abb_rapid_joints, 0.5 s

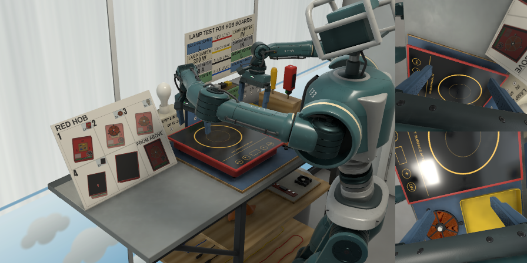R joints 90 73 -89 107 -84 84 -37, 428 -337 181, 5 15 -99, 94 -34 -1, 110. L joints 98 7 -100 63 109 -80 -51, 535 -20 200, -5 -16 -99, 97 -26 -1, 110. Torso joints 456. Base. Camera -119 1390 986, 37 -81 -46, -91 -41 0
T_ROB_R: MoveAbsJ [90.1,73.3,-89.1,107.2,-83.8,83.8,-36.6], vmax, fine, tool0;
T_ROB_R: g_MoveTo 110.0;
T_ROB_L: MoveAbsJ [98.3,6.9,-99.9,62.9,109.3,-80.1,-51.2], vmax, fine, tool0;
T_ROB_L: g_MoveTo 110.0;
Set_torso [456.2];
Set_base [0.0,0.0,0.0];

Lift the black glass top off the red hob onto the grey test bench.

T_ROB_R: MoveAbsJ [90.0,73.3,-89.1,107.2,-83.8,83.8,-36.6], vmax, fine, tool0;
T_ROB_L: MoveAbsJ [97.2,5.1,-101.0,59.4,110.1,-79.5,-58.2], vmax, fine, tool0;
Set_base [-0.2,0.0,0.0];
